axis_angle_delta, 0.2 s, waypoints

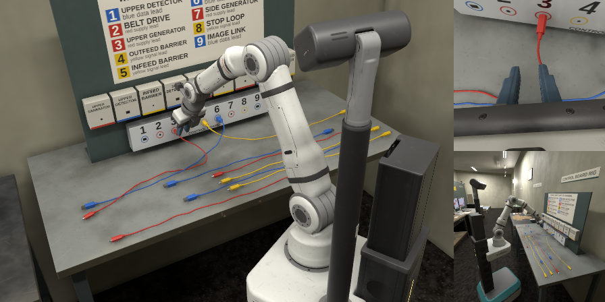R 660 -158 118, 49 -11 -87, -23 -97 0, 24. Base. Camera -336 871 936, 52 -66 -54, -81 -59 -6

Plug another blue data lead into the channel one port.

position: -1.5 1.4 0.0; rotation: 0.00 0.00 1.00 9.5
base: 0.0 0.0 0.0
